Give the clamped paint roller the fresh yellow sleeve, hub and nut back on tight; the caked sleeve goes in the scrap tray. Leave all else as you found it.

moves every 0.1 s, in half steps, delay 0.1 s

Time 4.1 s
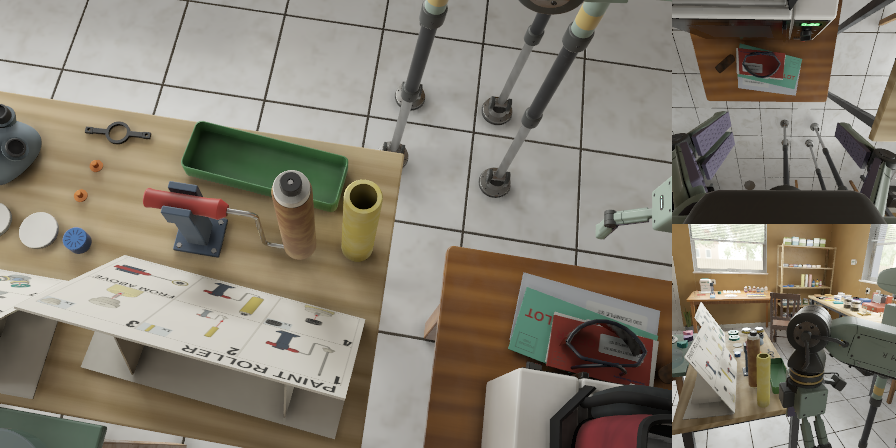C571 R606703310500600500401500516120e660659380

hold
B499498500
B496494500
B492488500
B488481500
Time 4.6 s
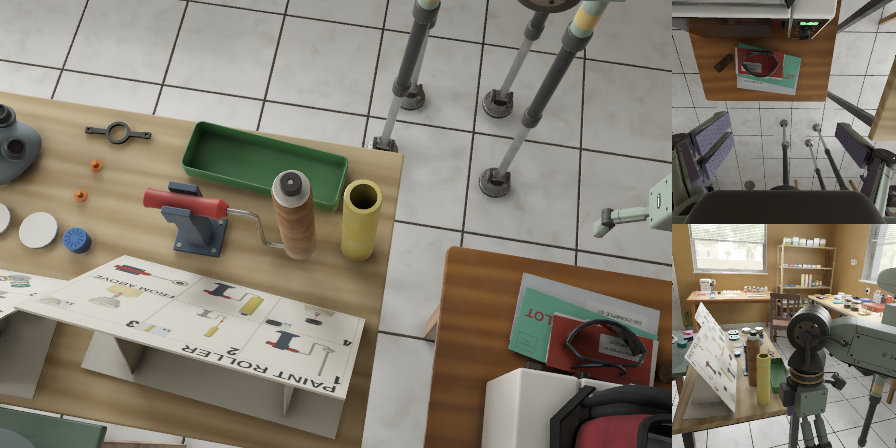C571 R604703311500600500401500516120e658659382

B484475500
B480469500
B478466500
B476462501
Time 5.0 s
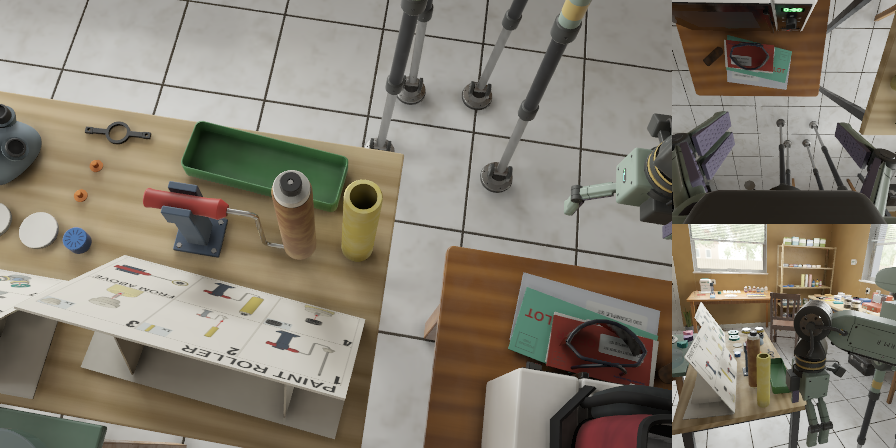C571 R593703321500600500401500516120e647659392

B474460501
B473458500
B473458500
B474459500
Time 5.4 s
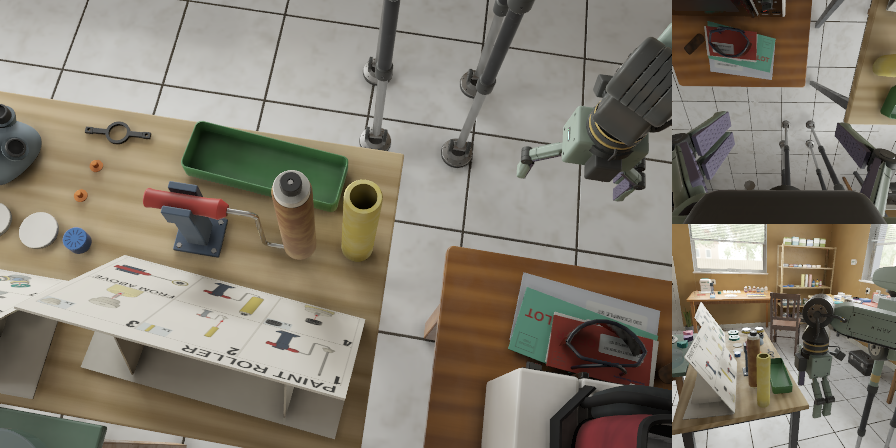C571 R578703335500600500401500516120e632659406

B475460501
B476463500
B478466500
B481471500
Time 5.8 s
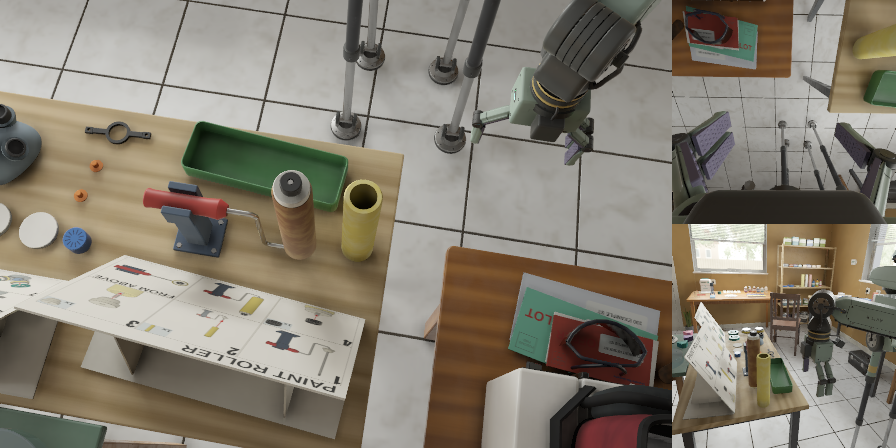C571 R563703348500600500401500516120e618659418

B484475501
B488482500
B492488500
B496494500
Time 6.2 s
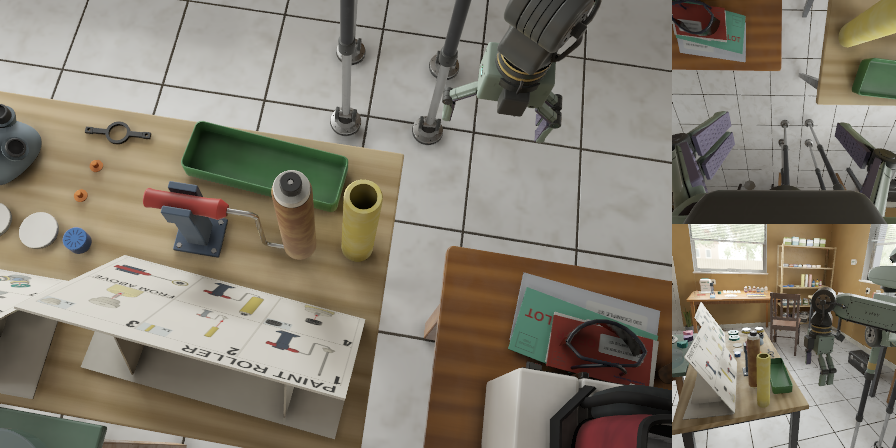C571 R556703355500600500401500516120e610659425

hold
hold
hold
hold
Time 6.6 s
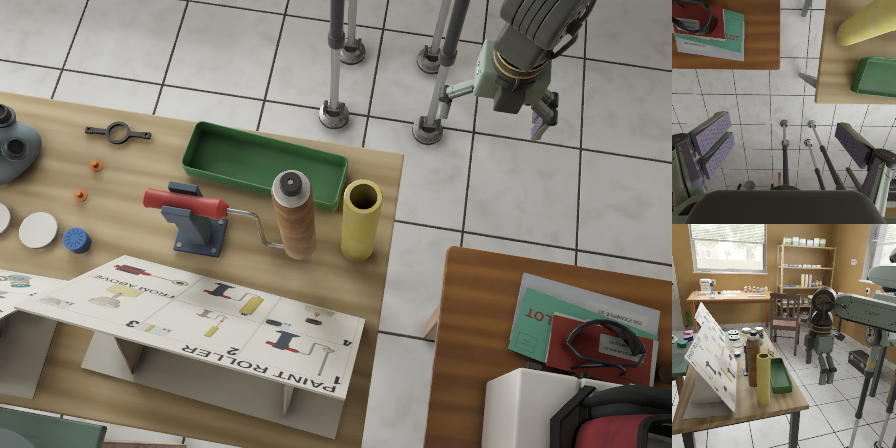C571 R556703355500600500401500516120e610659426

R498484499500500500460
R491468495500502500460
R470450488500506500460
R446442478500512500460
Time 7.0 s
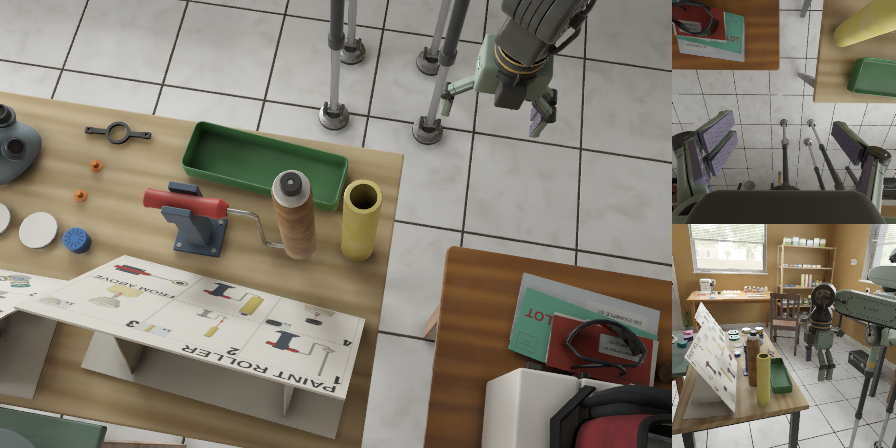C571 R553697354500600500402500518106e608656423

R424446468500516500460
R410456460500518500468
R405462457500518500500
R403464456500518500500e425472434
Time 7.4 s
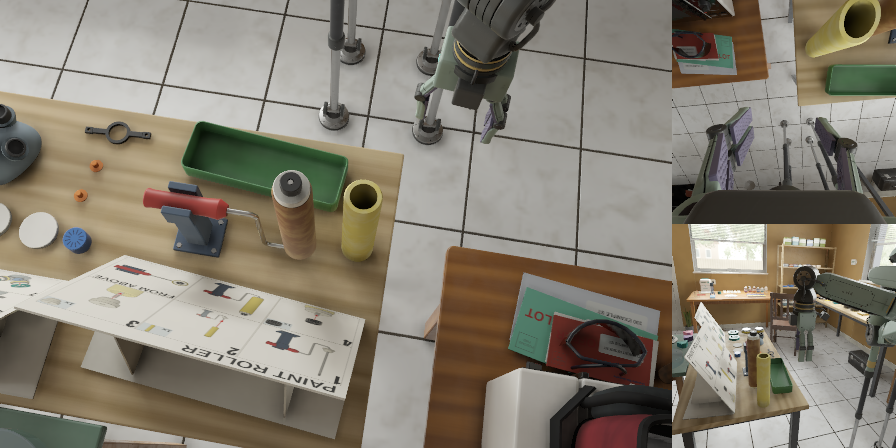C571 R535686346500600500405500530069e595650409

R407464458498518499500e424490431
R405462457498518499500e420506426
R405464457499518502500
R405464457499518502500
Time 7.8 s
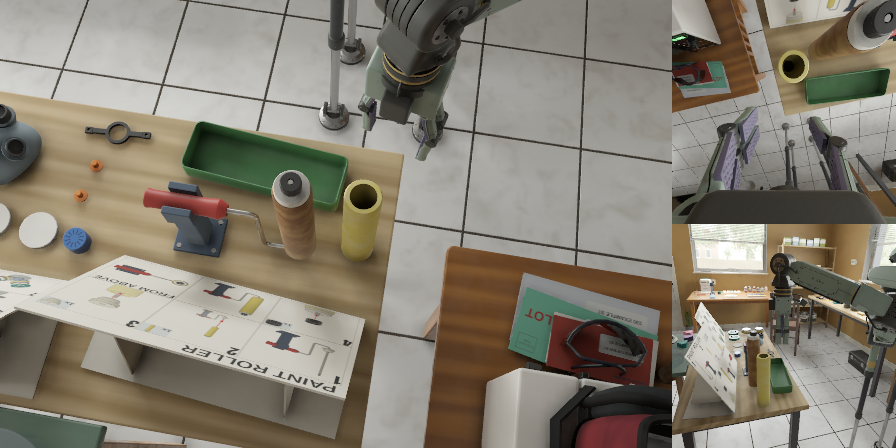C571 R515678337500600501409500542065e577649394

R407462458498518499500
R405464457498518499500
R409474457497516501500
R418486462497512501500
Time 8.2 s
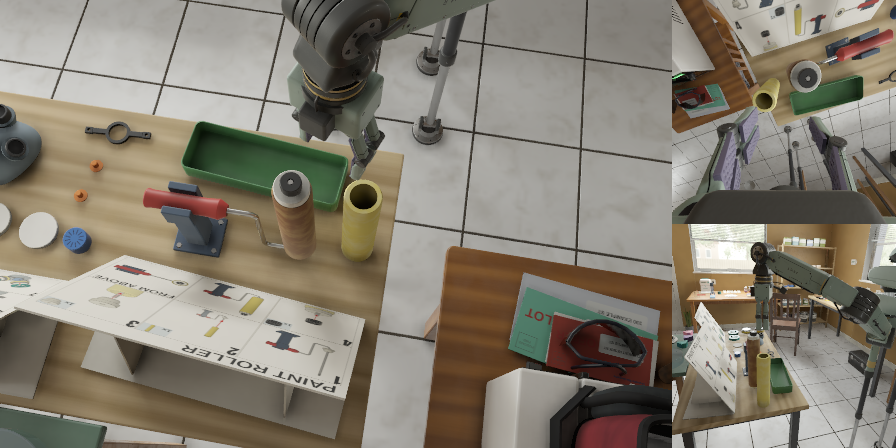C571 R496671328500600501416500554065e555647385

R443500472497506501500
R468510484
R489510491
hold
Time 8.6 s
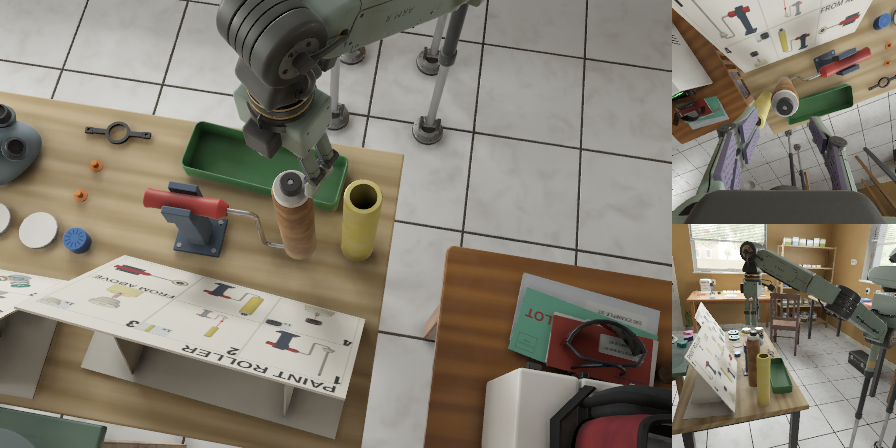C571 R487672324500600500417500556065e545647382

hold
hold
R498510499500502500475
R498524499
R498538499
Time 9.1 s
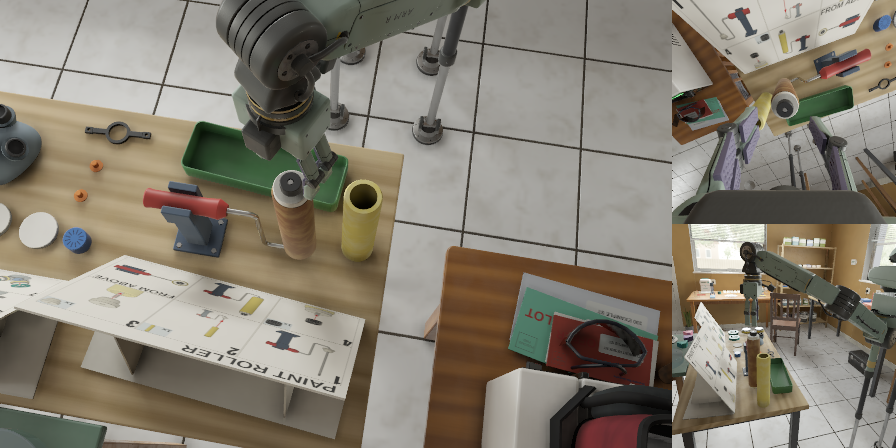C571 R487673324500600500418500557063e546649382

R498544499
R497542501
R499534502
R500522500
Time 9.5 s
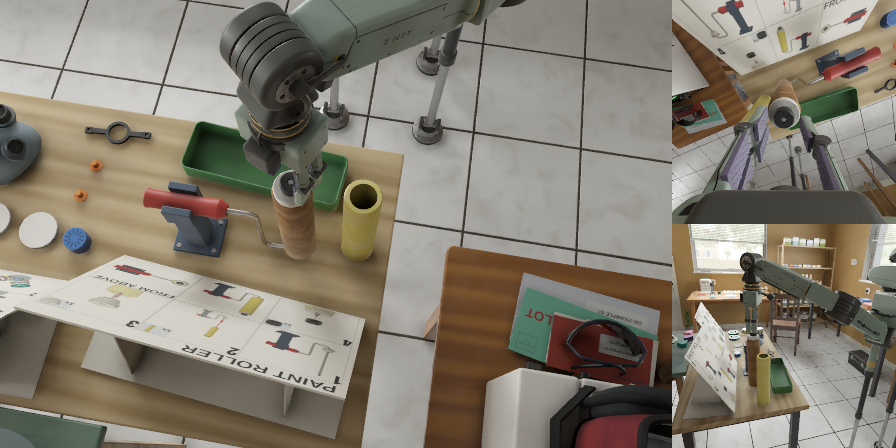C571 R486683324500600500418500557040e549652381

R501512498
R500506500
hold
hold
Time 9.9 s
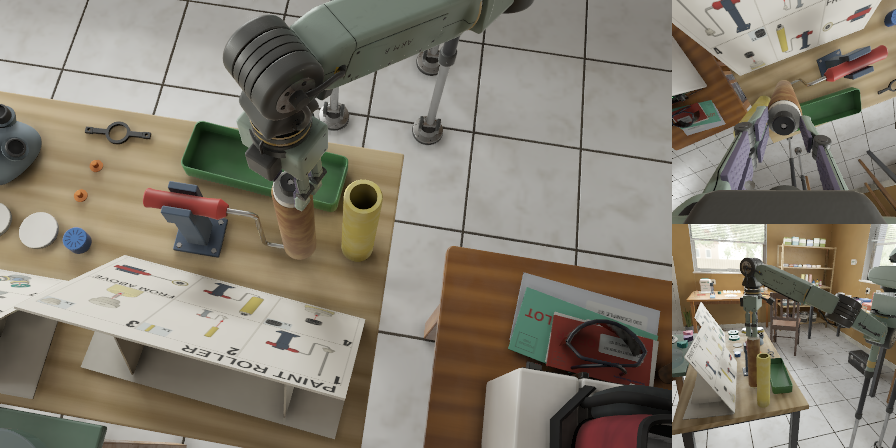C571 R486685324500600500418500557040e550653380

R500498500500500500474
hold
hold
hold
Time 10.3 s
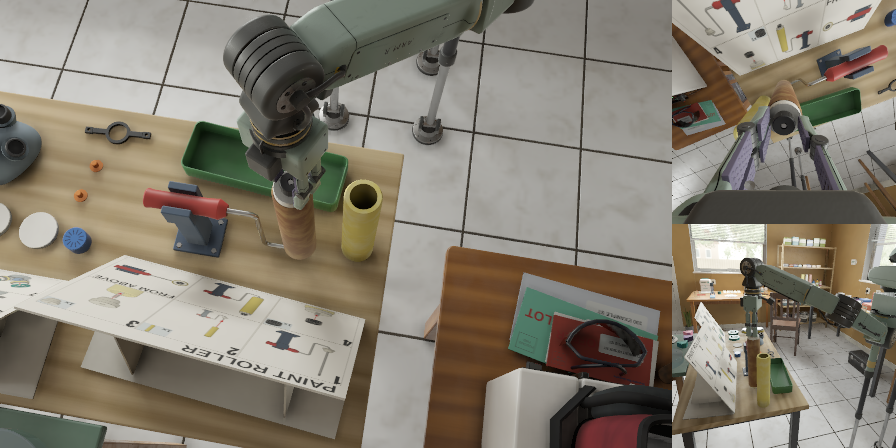C571 R486684324500600500418500557028e550653380

hold
hold
hold
hold
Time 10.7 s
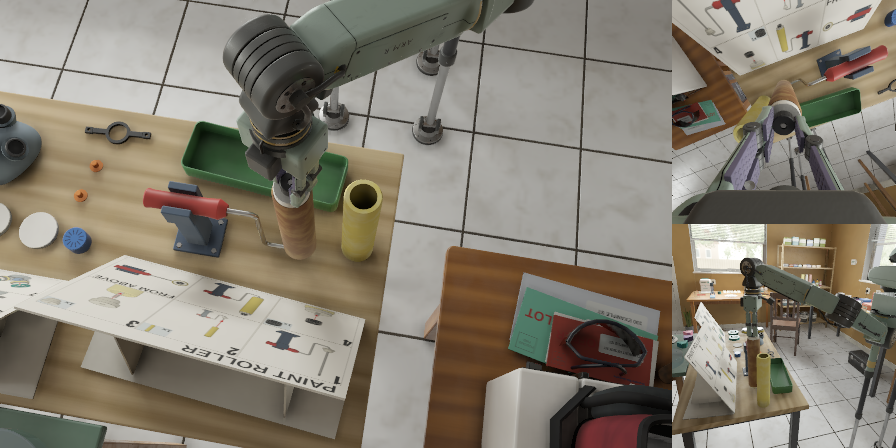C571 R486684324500600500417500556026e550653380

hold
hold
R500500500500454500500
R500500500500408500500
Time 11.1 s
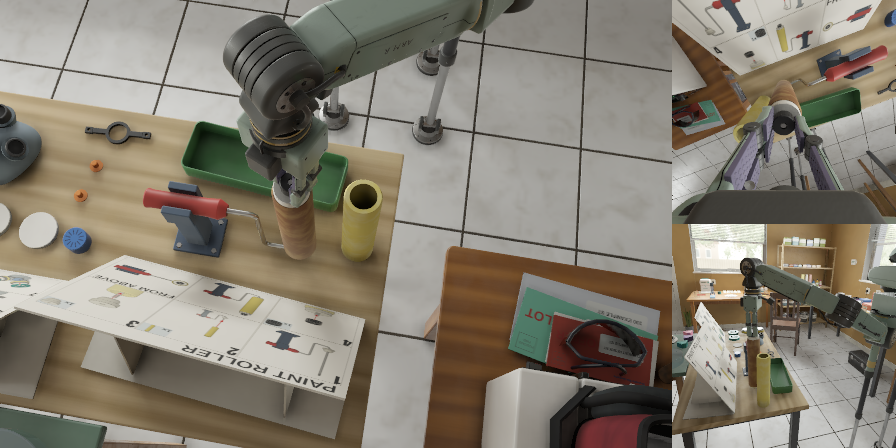C571 R486684324500600500412500547026e550653380

R500500500500386500500
R500500500500388500500e498478511
R500500500500388500500
R502500501500388500500
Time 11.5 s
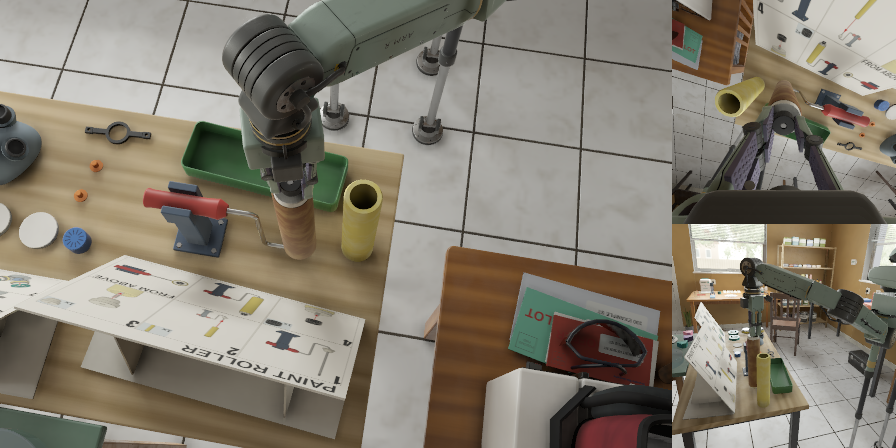C571 R486684324500600500406500467026e550649382

R502500501500386500500e499496502
R502500501500388500500
R502500501500388500500
R502500501500386500500e501502498
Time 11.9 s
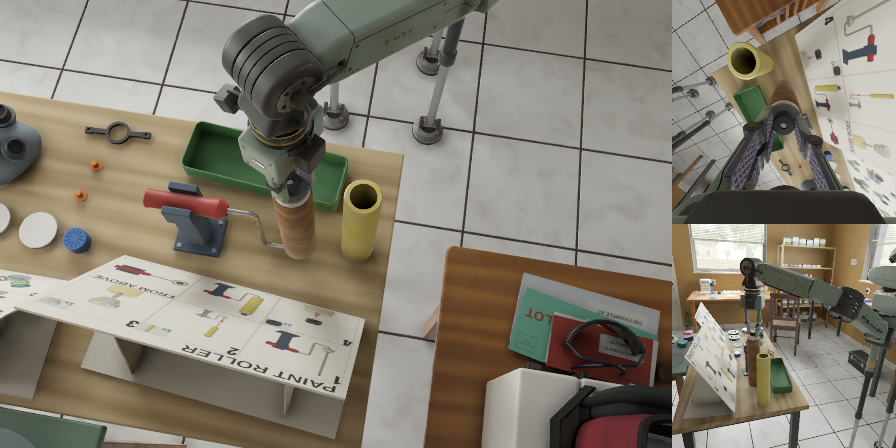C571 R486684323500600500461500408026e550647384

R503500502501388498500
R503500502500388500500e502498501
R502500504500388500500e504504498
R502500504501388498500
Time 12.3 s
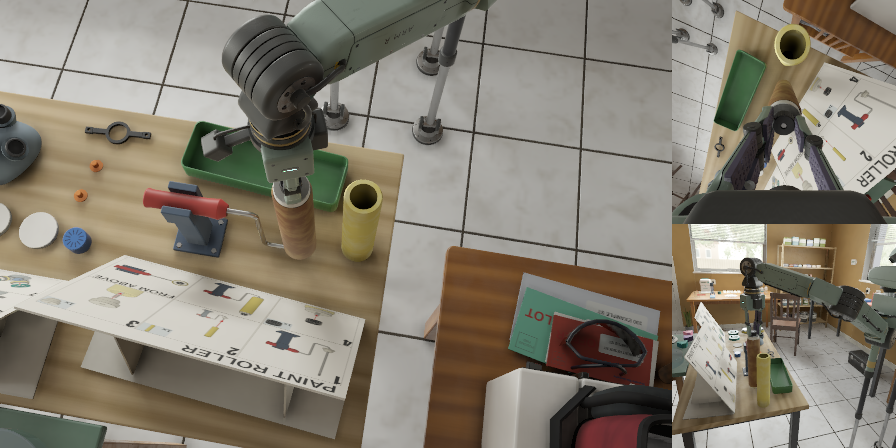C571 R486684323500600500541500409026e550648383

R502500504501388498500e501502498
R502500504500388500500
R502500504502388501500e501496503
R501500505503388499500e499508497
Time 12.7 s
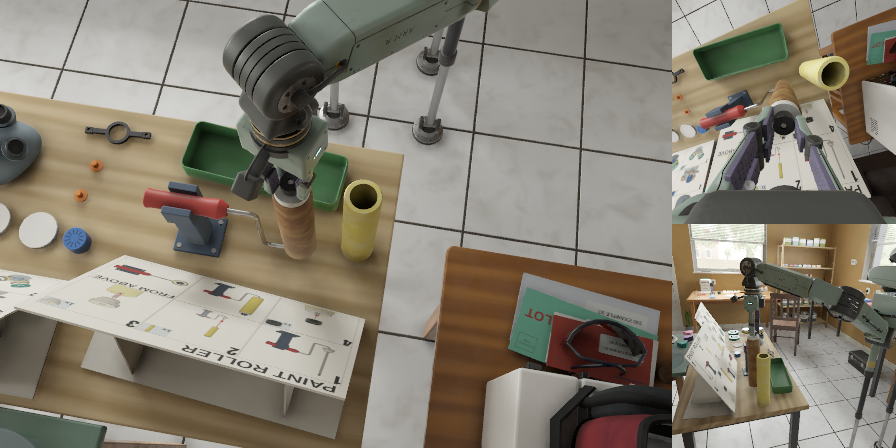C571 R486684323499600499595500469026e550647384

R500500504501388498500
R500500504502388501500
R500500504502388501500e503502499
R500500504502388501500
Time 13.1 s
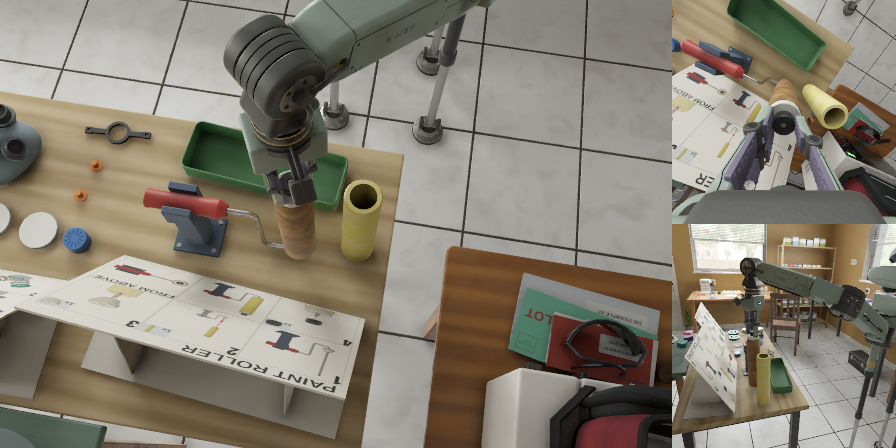C571 R487684323500600500582500557026e550647384

R500500504502388501500e501502498
R498500503500388500500e500508496
R498500503500386500500
R499500502502388501500
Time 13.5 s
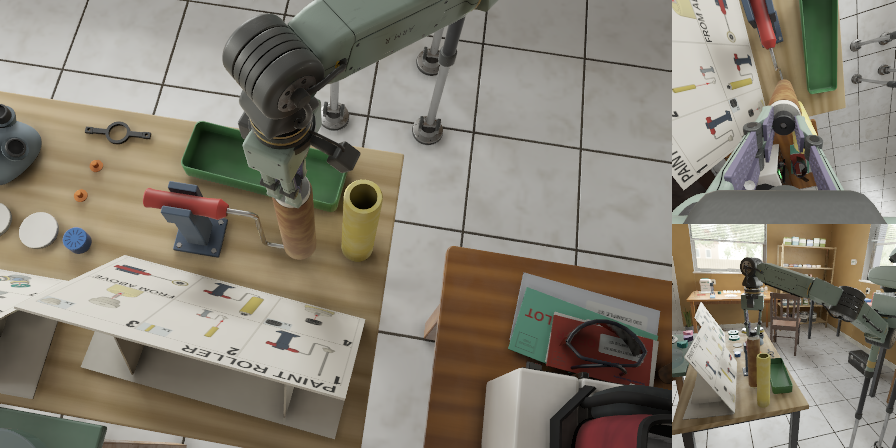C571 R487684323500600500524500597026e550647383

R499500502500386500500
R499500502500394500510
R499500502500430500500
R499500502500468500500
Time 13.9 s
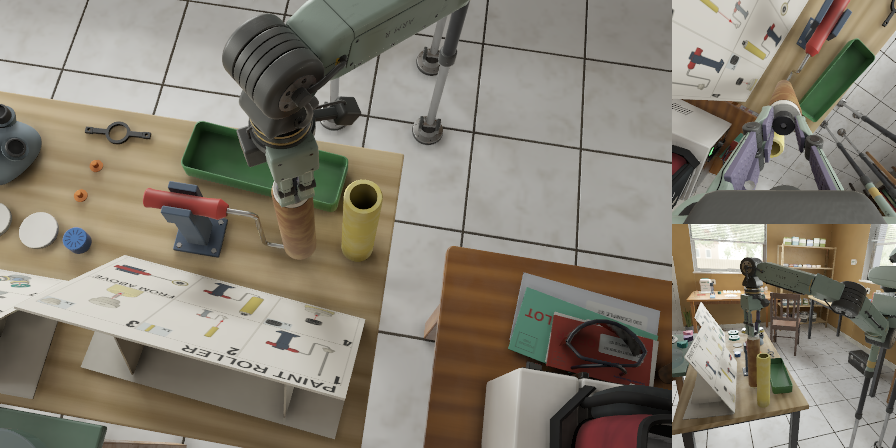C571 R486684324500600500455500589031e549643386

R500500500500492500500
hold
hold
hold
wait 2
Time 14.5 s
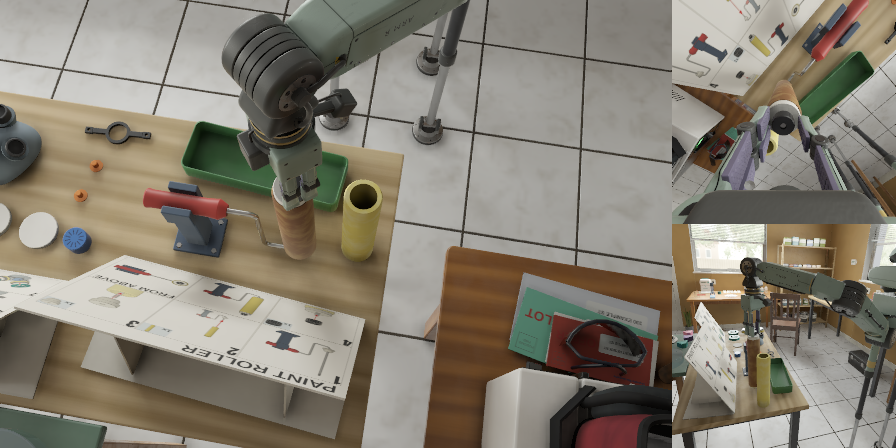C571 R486684324500600500452500588036e549643386

R500500500500542500500
R500500500500586500500
R500502500500606500500
R500500500500606500500
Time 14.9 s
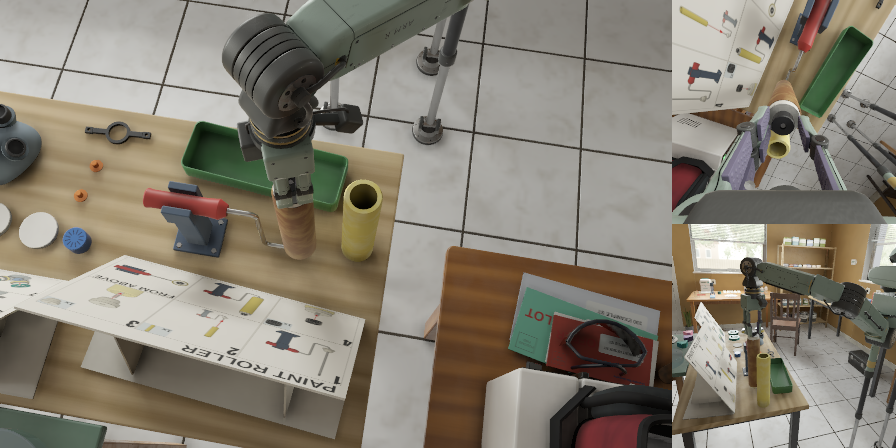C571 R486684324500600500500500600036e550646384

R500500500500604500500
R500500500500606500500
R500500500500606500500
R500500500500604500500
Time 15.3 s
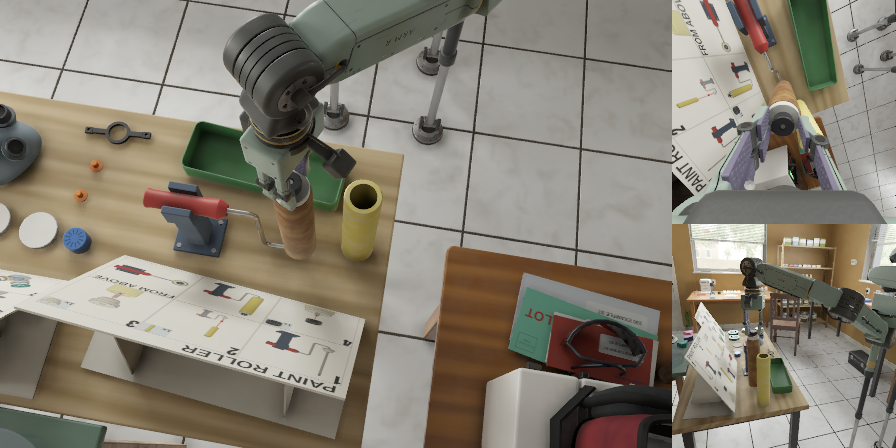C571 R487684324500600500569500572036e550649382

R500500500500606500500
R498500499500606500500
R500500500500606500500
R500502500500606500500
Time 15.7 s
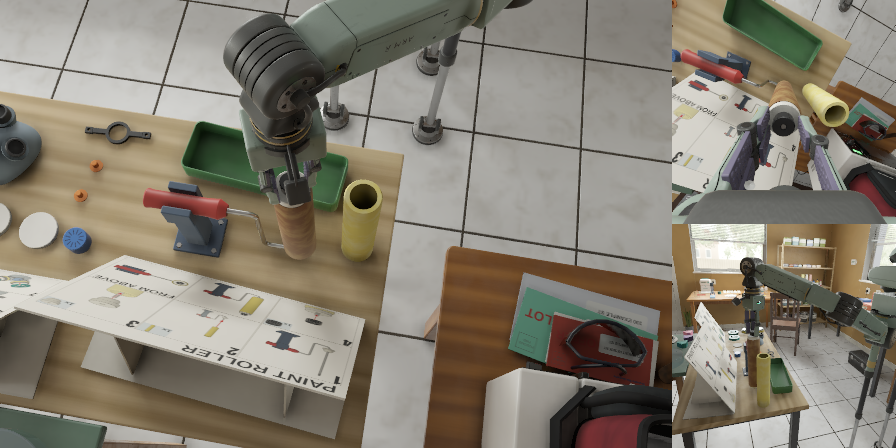C571 R486684324500600500600500503036e550653380

R500500500500606500500
R500500500500606500500
R500500500500606500500
R500500500500604500500
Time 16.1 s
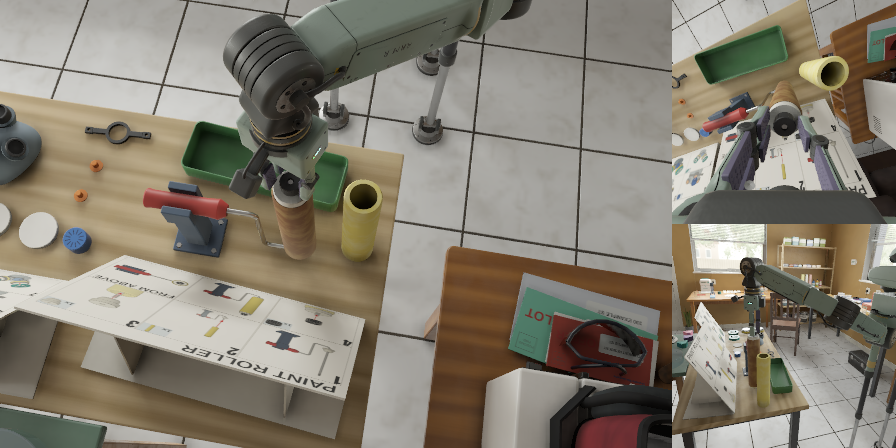C571 R486684324500600500573500432036e550655379

R500500500500604500500
R500500500500606500500
R500500500500606500500
R500500500500606500500
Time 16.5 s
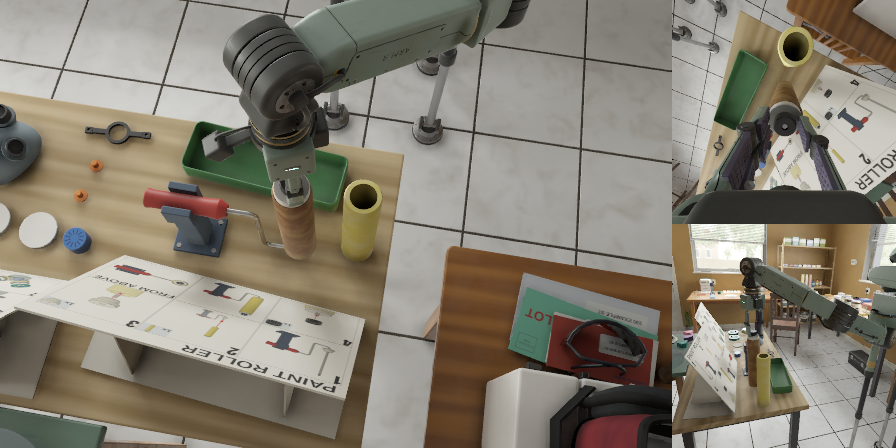C571 R486684324500600500506500400036e549658378

R500500500500606500500e501494503
R500502500500606500500
R500500500500606500500
R500500500500606500500
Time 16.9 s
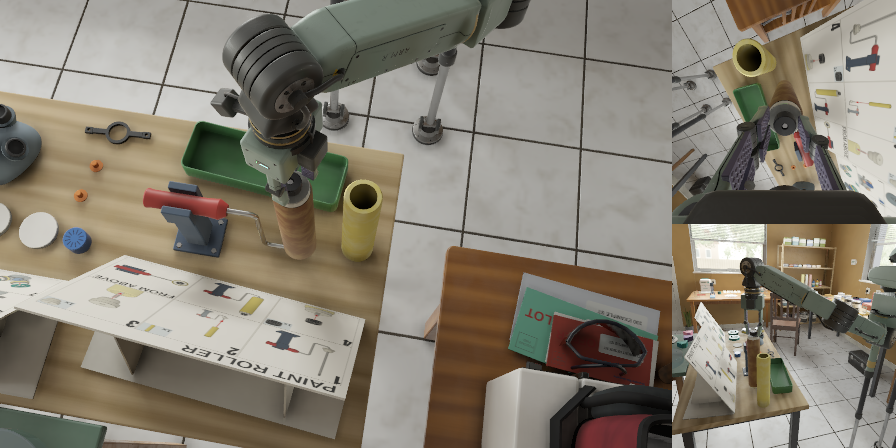C571 R486684324500600500434500425036e549658378

R500500500500606500500
R500500500500598500478e501492503
R498500499500568500500
R500498500500522500500
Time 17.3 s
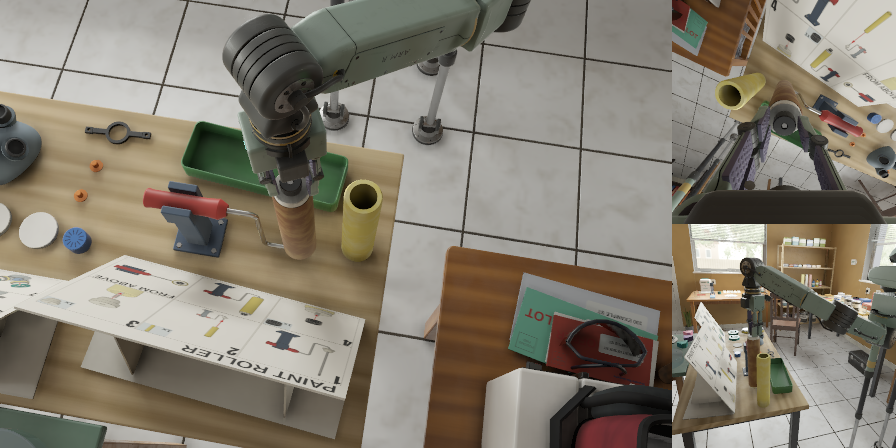C571 R486684324500600500402500482029e549658378

R500500500500462500500
R502500501500414500500
R502500501500388500500
R502500501500384500500
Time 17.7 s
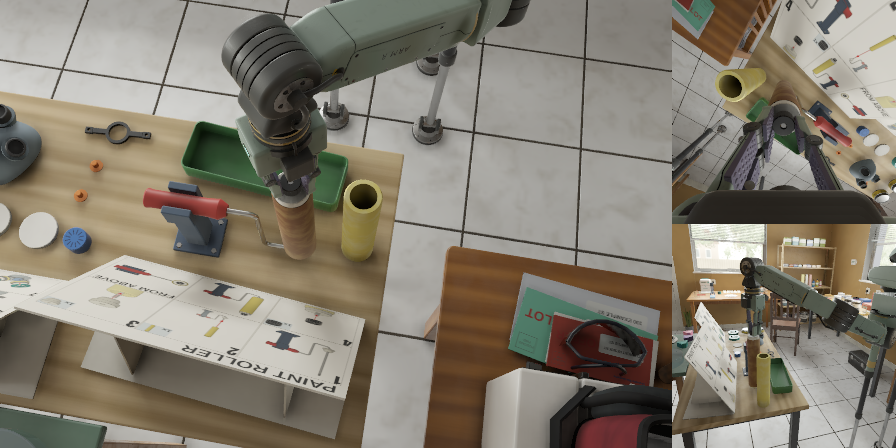C571 R486684323500600500422500438026e550656379

R502500501500384500500
R502500501500386500500
R501500503500384500500
R501500503500386500500e503480511
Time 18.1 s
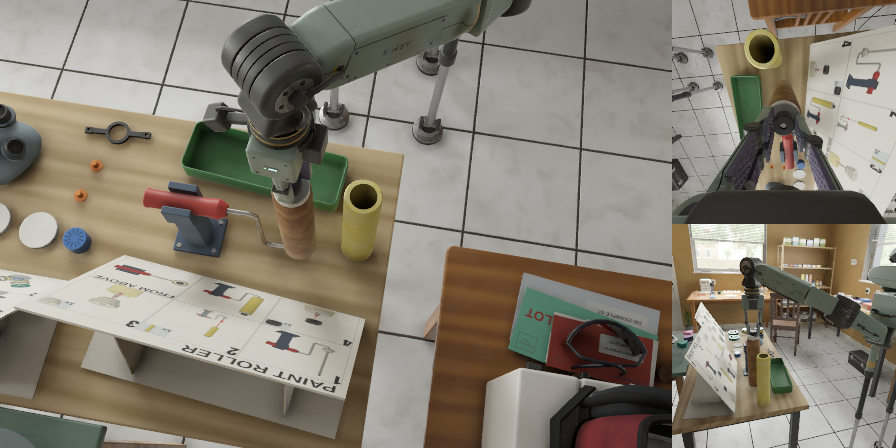C571 R486684323500600500505500400026e550653380

R501500503500384500500
R501500503500386500500
R501500503500386500500
R501500503500384500500
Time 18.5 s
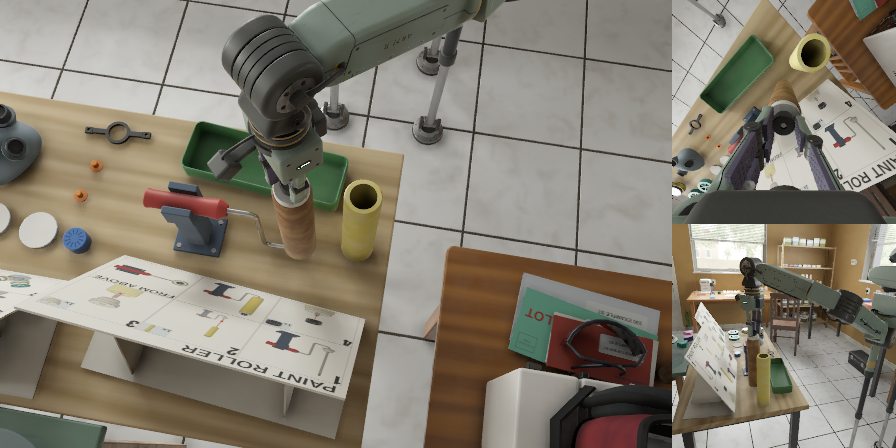C571 R486684323500600500570500429026e550649382

R501500503500384500500e500488507
R500500504500386500500e501496503
R500500504500388500500
R500500504500386500500e501502498
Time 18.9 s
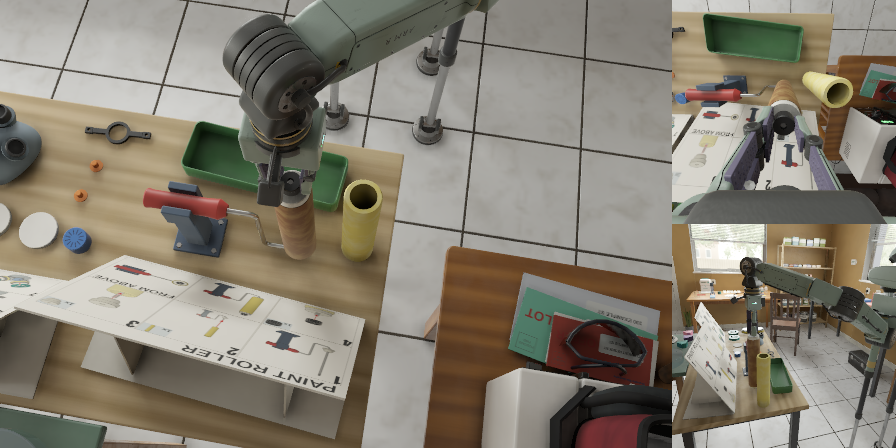C571 R486684323500600500600500505026e550647384

R500500504500386500500
R498500503502386501500e500498500
R498500503502386501500e499506495
R498500503500384500500
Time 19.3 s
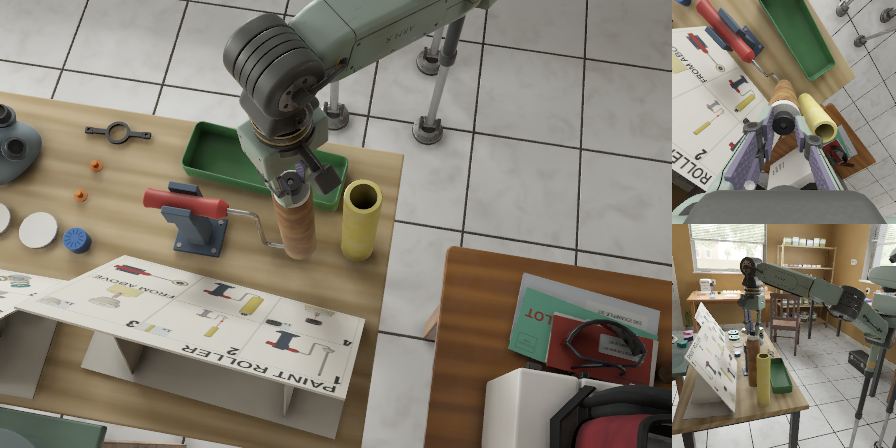C571 R487684323500600500563500578026e550647383

R499500502502388501500e498502499
R499500502502386501500e499504497
R499500502500384500500
R499500502500392500510
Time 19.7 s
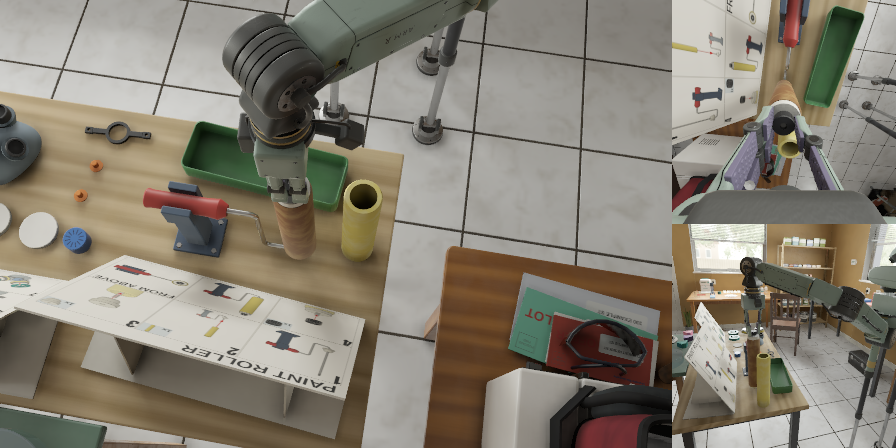C571 R487684324500600500484500599026e550647384

R499500502500430500500
R500500500500468500500
hold
hold
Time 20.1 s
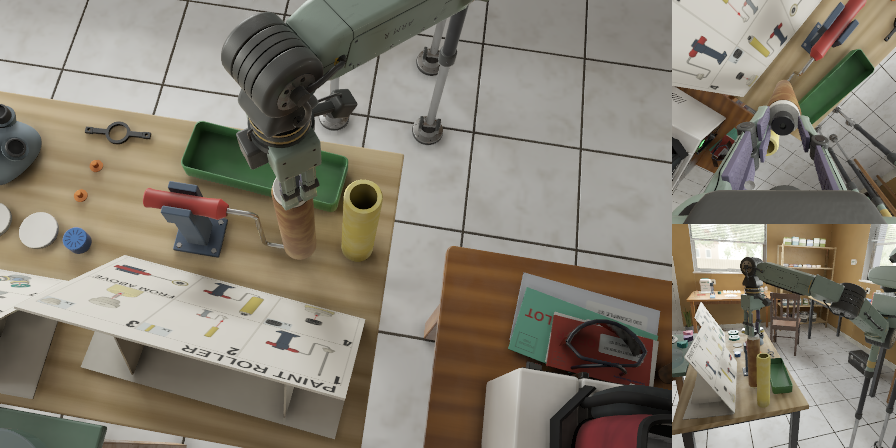C571 R486684324500600500453500588036e549645385

hold
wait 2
R500500500500542500500
R500500500500586500500
R500500500500602500500
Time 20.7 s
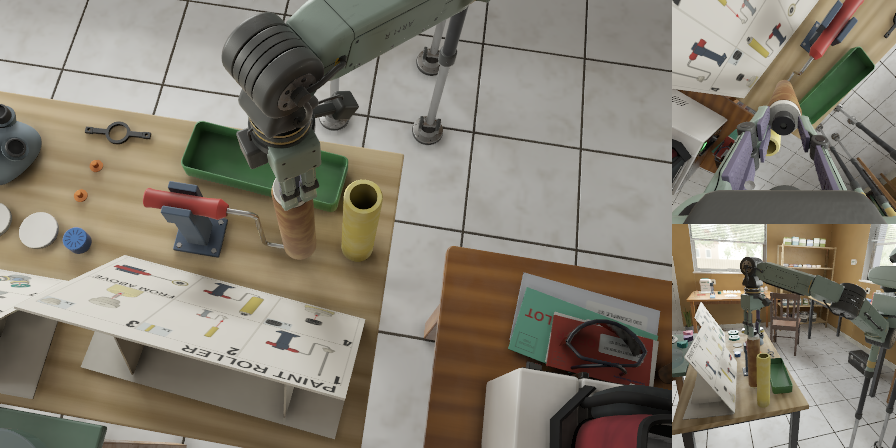C571 R486684324500600500473500596036e550646384

R500500500500604500500
R499500502500604500500
R500502500500606500500
R500502500500604500500
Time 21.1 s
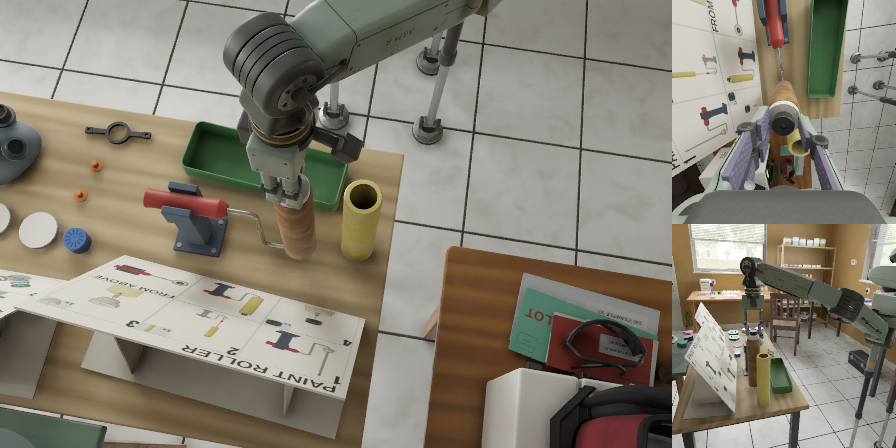C571 R486684324500600500547500588036e550650382

R500500500500606500500
R500500500501606498500
R500500500500602500500
R500500500500604500500
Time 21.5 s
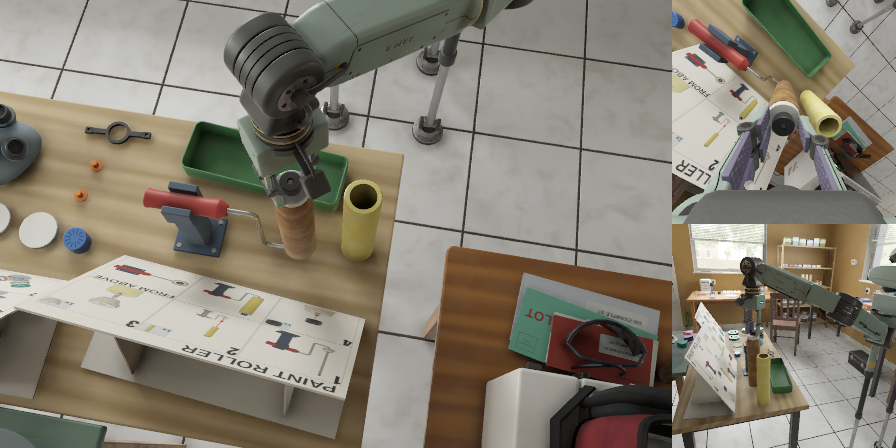C571 R486684324500600500595500530036e550653380

R500500500500604500500
R498500499500606500500
R500500500500604500500
R502500501500606500500
